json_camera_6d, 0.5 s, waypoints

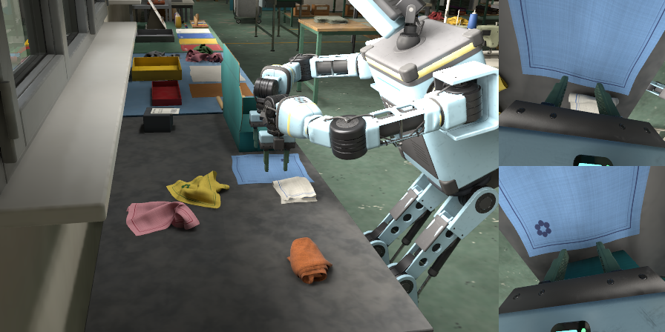R 56 -81 1867, -2 92 40, -99 3 -11, 53. L 87 4 1669, -1 92 39, 99 -4 11, 51. Base. Camera 710, 2 -92 -40
{"right": {"position": [0.056, -0.081, 1.867], "rotation": [0.115, 0.399, -0.910, -0.993, 0.026, -0.114], "gripper": 0.053}, "left": {"position": [0.087, 0.004, 1.669], "rotation": [-0.119, -0.393, 0.912, 0.993, -0.036, 0.114], "gripper": 0.051}, "base": [0.000, 0.000, 0.000]}

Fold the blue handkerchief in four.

{"right": {"position": [0.062, -0.050, 1.883], "rotation": [0.122, 0.396, -0.910, -0.992, 0.021, -0.123], "gripper": 0.053}, "left": {"position": [0.086, 0.041, 1.672], "rotation": [-0.121, -0.395, 0.911, 0.993, -0.035, 0.117], "gripper": 0.051}, "base": [0.000, 0.000, 0.000]}
